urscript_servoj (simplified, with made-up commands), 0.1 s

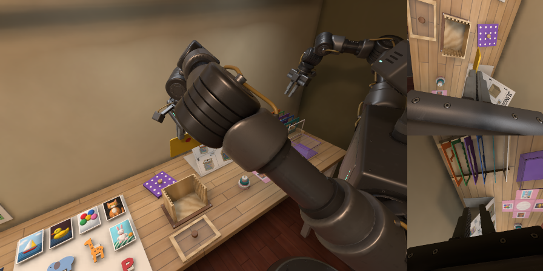R joints -2 114 10 102 -67 29 45, 446 -552 273, 33 19 -92, -90 36 -25, 18. L joints 132 16 -117 80 -70 32 43, 621 153 341, 26 -11 -96, 89 -36 28, 1. Torso joints 662. Base. Camera 202 577 721, 50 -67 -55, -82 -57 -5
right: servoj([-0.0376, 1.9923, 0.1807, 1.7758, -1.1776, 0.5108, 0.7920])
right: rq_move(213)
left: servoj([2.3097, 0.2765, -2.0407, 1.3890, -1.2153, 0.5572, 0.7509])
left: rq_move(252)
set_torso([0.662])
set_base([0.000, 0.000, 0.0000])

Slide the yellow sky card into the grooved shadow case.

right: servoj([-0.1936, 1.9981, 0.1416, 1.6255, -1.1321, 0.5677, 0.6701])
left: servoj([2.2414, 0.2130, -2.1567, 1.2167, -1.2536, 0.6700, 0.5896])
left: rq_move(254)
set_base([0.000, 0.000, 0.0001])
